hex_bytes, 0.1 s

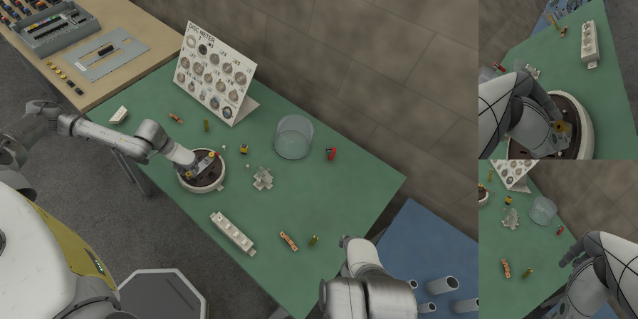R 251 732 169, 0 100 0, 23 0 97, 54, tips 11 2 134, 16 99 135, 7 47 80, -11 43 71. L -191 977 555, -1 100 1, -97 -1 24, 9, tips 16 -33 134, 17 -69 135, 7 -47 80, -11 -44 71. Base. Camera 1044, 0 84 54, 100 -1 0

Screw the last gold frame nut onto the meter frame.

7FF8048028008008007968008008008008008008008008008008008007F88068017FA7F9A97FFF80D79F7DB81285B7DB8017FD7F08007FA7ED800800800
